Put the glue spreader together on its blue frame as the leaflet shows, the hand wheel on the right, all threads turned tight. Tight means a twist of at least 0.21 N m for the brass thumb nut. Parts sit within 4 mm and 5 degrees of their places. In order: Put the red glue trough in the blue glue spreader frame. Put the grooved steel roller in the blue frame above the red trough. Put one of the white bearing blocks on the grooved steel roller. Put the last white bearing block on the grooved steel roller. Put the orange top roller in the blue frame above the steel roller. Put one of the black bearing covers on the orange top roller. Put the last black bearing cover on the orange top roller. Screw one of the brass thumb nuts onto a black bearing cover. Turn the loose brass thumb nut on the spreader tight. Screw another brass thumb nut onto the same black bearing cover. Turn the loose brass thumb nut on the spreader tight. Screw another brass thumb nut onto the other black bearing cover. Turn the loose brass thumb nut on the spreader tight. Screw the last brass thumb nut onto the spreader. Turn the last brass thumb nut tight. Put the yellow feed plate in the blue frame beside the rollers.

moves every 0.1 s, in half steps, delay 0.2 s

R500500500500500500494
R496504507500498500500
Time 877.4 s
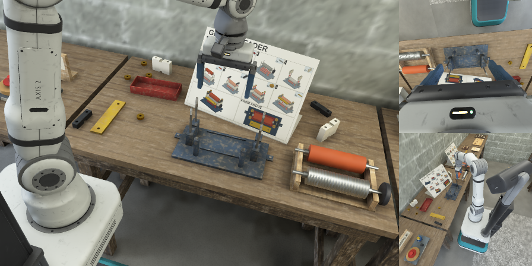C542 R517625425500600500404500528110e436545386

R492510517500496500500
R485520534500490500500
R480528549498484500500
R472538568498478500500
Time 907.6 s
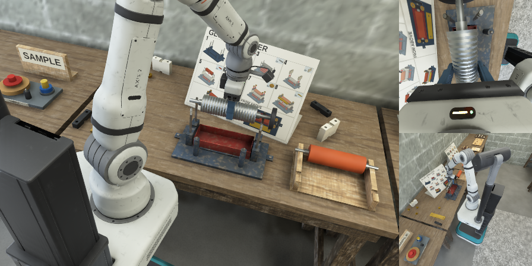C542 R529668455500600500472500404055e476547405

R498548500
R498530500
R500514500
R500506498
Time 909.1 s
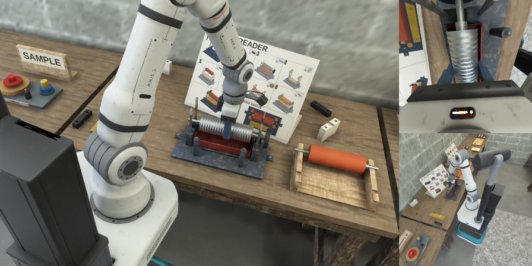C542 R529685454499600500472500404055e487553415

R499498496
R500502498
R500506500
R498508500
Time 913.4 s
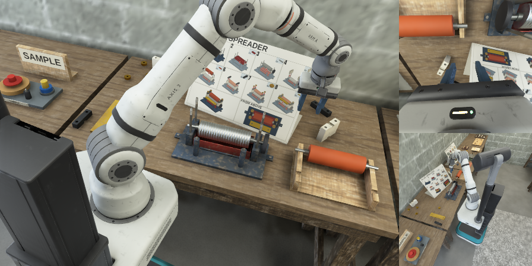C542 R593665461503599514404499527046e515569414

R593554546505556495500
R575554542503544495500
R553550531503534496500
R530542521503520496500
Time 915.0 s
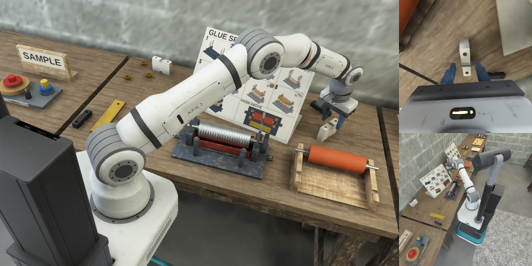C542 R621689475516598513438500578046e535598426

R500516500
hold
hold
hold
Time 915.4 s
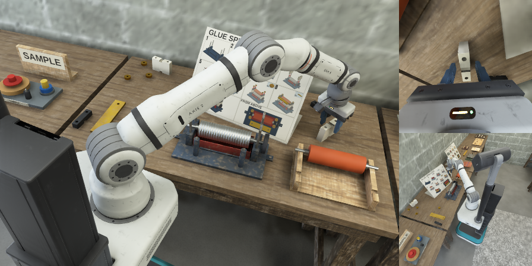C542 R621693475516598513438500578046e536600427

R498498500500500500464
hold
R500500500
hold
hold
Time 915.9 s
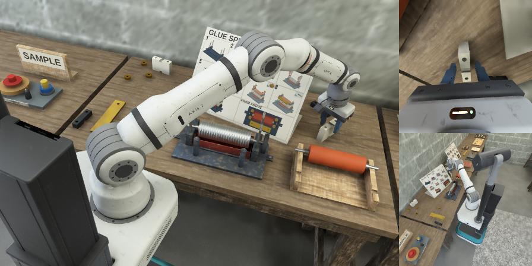C542 R621693475516598513438500578040e536600427

hold
hold
hold
hold
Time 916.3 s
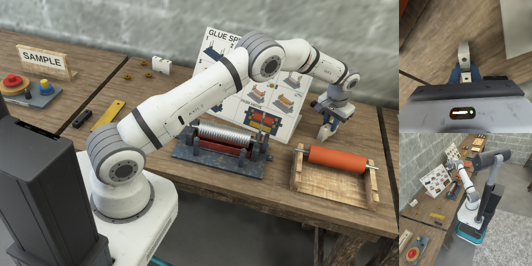C542 R621693475516598513438500578022e536600427

hold
R500486500
R498470500
R496446499500498500500
R489430496500494500500
R472418488500488500500
R451414480500484500500
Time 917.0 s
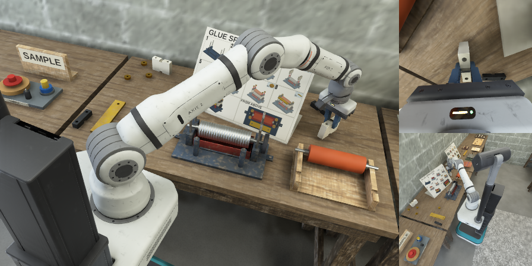C542 R621686475516598513437500578022e533595425

R432418473500482500500
R423424469500480500500
R417434466500476500500
R413440465498476502500
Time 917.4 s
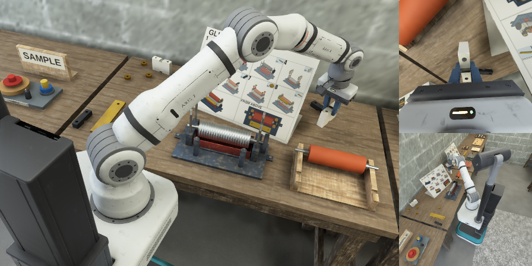C542 R610669470515598515428500570022e522577420

R412444463498476502500
R409448465500476500500
R408452462500474500500
R406454462500474502500
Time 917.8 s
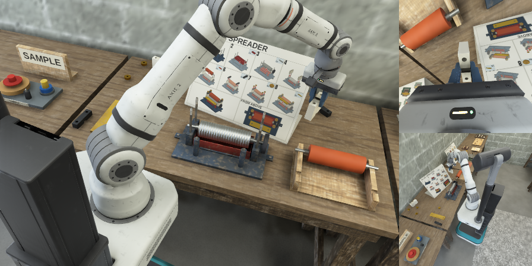C542 R595659464513598517419500559022e511566414

R404458461500476502500
R402462459500478502500
R400468459498478502500
R404476461498480502500
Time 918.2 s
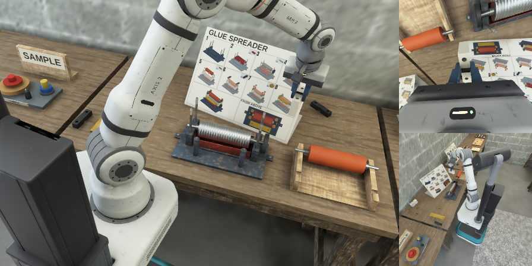C542 R574648455509598519409500542022e491551403

R417492466500484500500
R436508474500488500500
R464520484
R487524495
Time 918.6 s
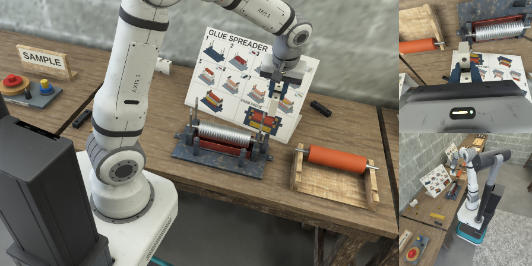C542 R557645449507598520405501531022e479547397

R498520498500498502500
R500510500
R500502500500500500500
R500500500
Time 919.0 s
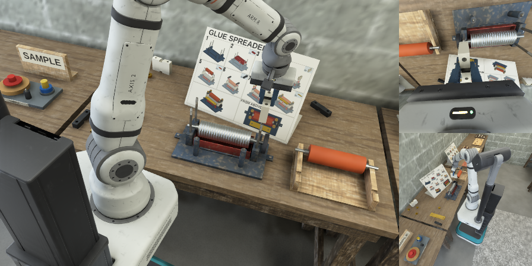C542 R552649447506598520404500528022e477546396

hold
hold
hold
R500504500
R502510500
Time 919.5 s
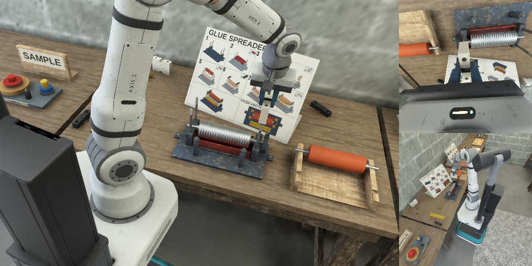C542 R552649447506598520404500528022e477546397

R502512500
R500512498
R498512498
R500514500
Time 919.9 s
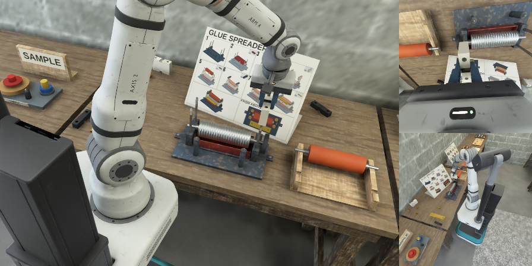C542 R553652447506598520404500528022e478547397

R500518500
R500524500
R500534500500502500500
R500546500
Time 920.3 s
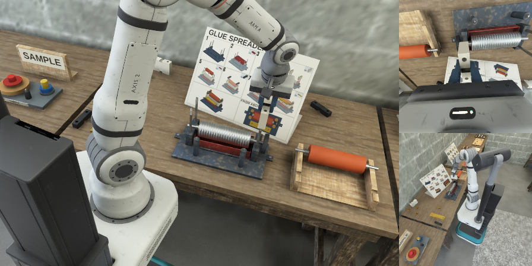C542 R553655446506598520404500528022e480547398

R500562500
R500568500
R500564500
R500554500
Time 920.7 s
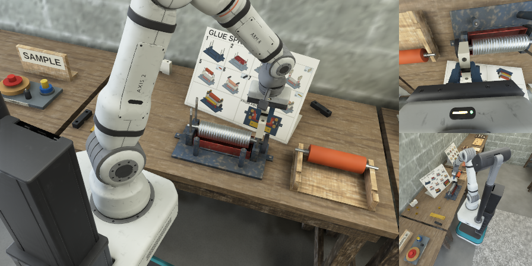C542 R553666446506598520404500529022e484549400

R500540498
R500526500
R498514500
R498508500
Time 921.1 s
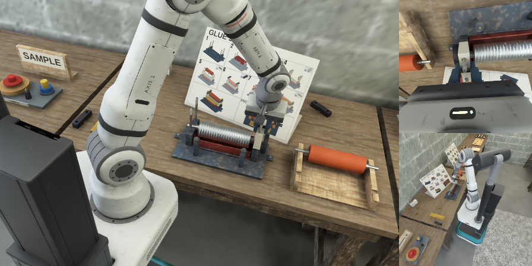C542 R553676447506598520404500529022e491552404

R500504500
hold
hold
R500502500500500500510
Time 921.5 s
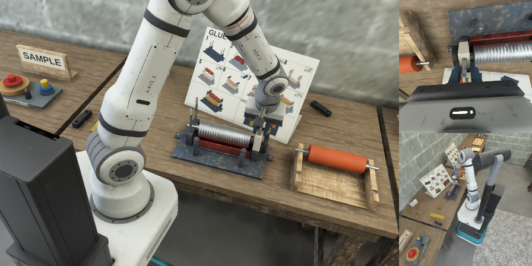C542 R553677447506598520404500529022e493552405

R500502500500500500507
hold
hold
hold
hold
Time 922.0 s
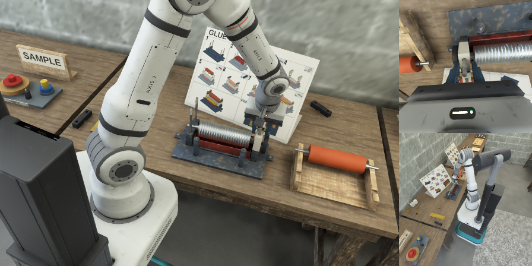C542 R553678447506598520404500529031e493553405

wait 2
R500484498
R500468498500500500540
R500444500500500500540
R495428505500500500540
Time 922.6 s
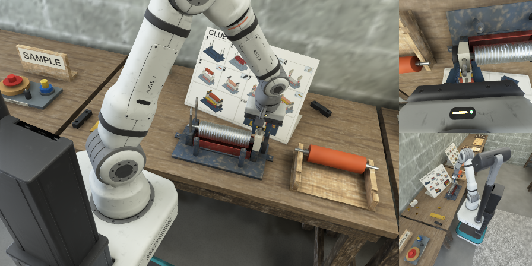C542 R553677447506598520404500529029e492552404

R475420523500500500540
R450424543500502500540
R432444563500502500540
R423464576500504500540
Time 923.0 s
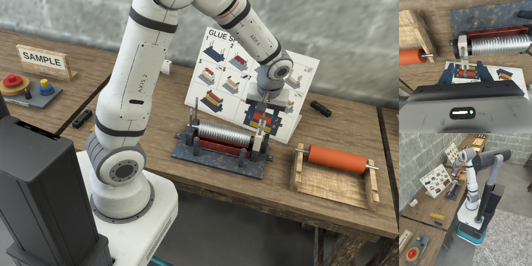C542 R551664448506598520404500529059e483548401

R419480583500504502533
R418486587
R420492589500504500500
R422494590502504500500
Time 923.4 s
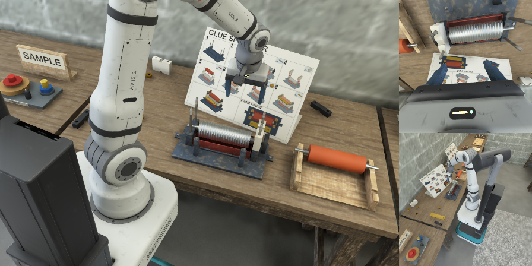C542 R536655462507598519405501531095e473546400

R423498592502504502500
R425500593502504502500
R427504595500504500500
R427506597502504500500
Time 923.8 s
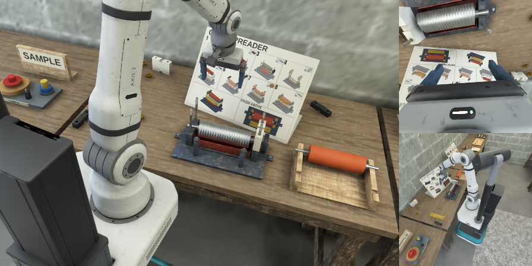C542 R520653481507598519406500534110e470546405

R428508597502504502500
R431510596502504502500
R434512599502504500500
R434512601502504500500
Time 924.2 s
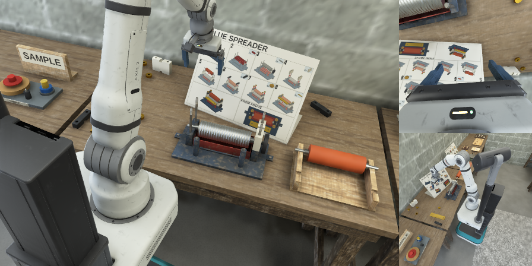C542 R505654500508598519407500537110e468549415

R436514601502504500500
R438518599500504500500
R442520600500504500500
R442522602502504502500
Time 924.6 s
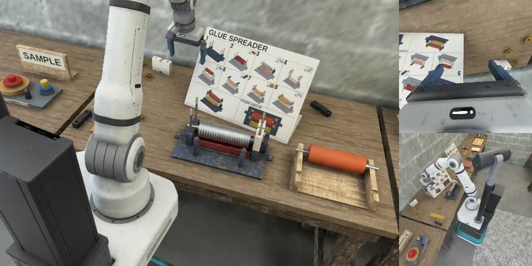C542 R491657520509598519408500540110e467554430

R444526603502504500500
R446528601502504500500
R450534602502504500500
R452542600502504500500
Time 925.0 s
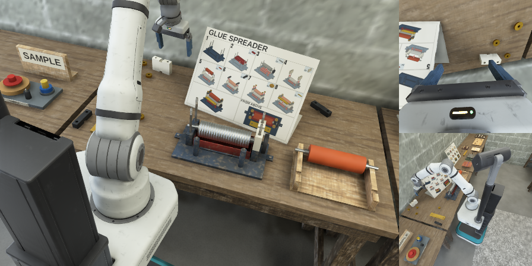C542 R479661541509598518410500543110e463564446

R458554595
R463564586502502500500
R474568564502502500500
R485564540502502500500
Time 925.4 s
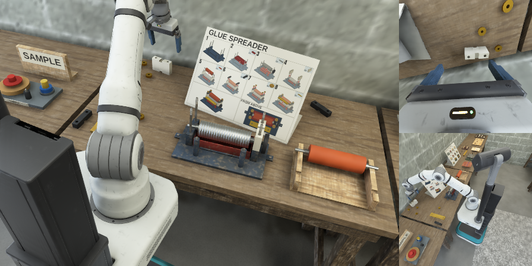C542 R468671563510598518411501545110e459585467

R496552518
R501538506
R502522500
R500510498500500500500
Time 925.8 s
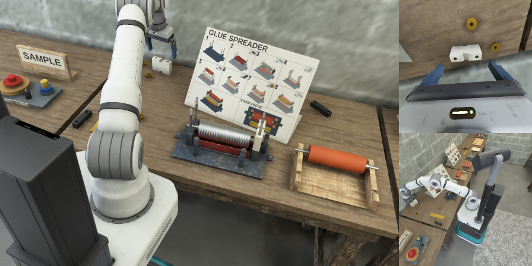C542 R465683571510598518411500546110e458594472

R500502500
hold
R500500500
hold
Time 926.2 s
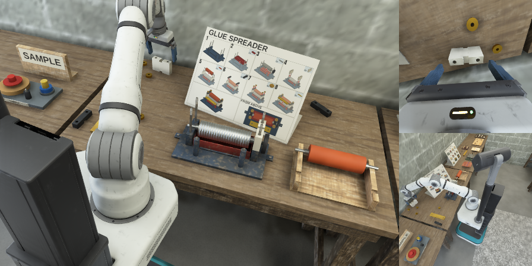C542 R465686571510598518411500546110e458595473

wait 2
R496510497
R495522495
R495530495
R496528497
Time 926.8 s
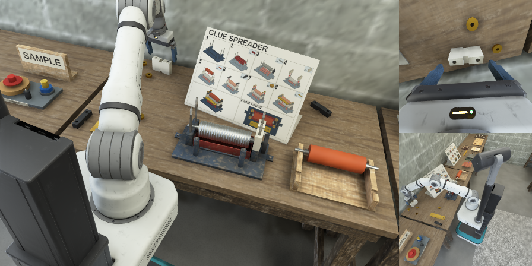C542 R465687571510598519411500546110e458596473

R498522498
R498514498
R500506500
hold
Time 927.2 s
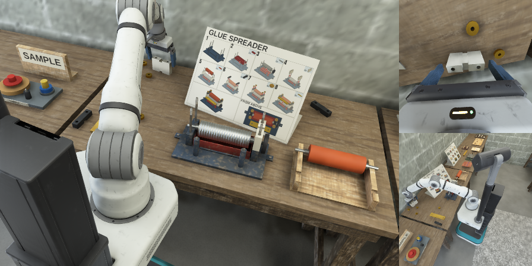C542 R464692570510598519411500546110e457597474

hold
R500498500500500500466
hold
hold
hold
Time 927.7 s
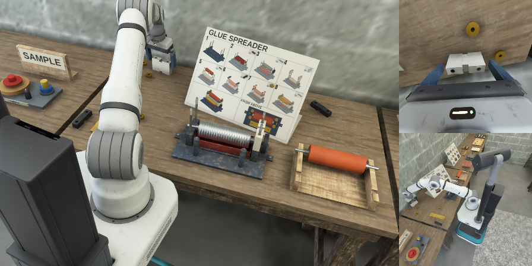C542 R464693570510598518411500546110e457597474

hold
hold
hold
hold
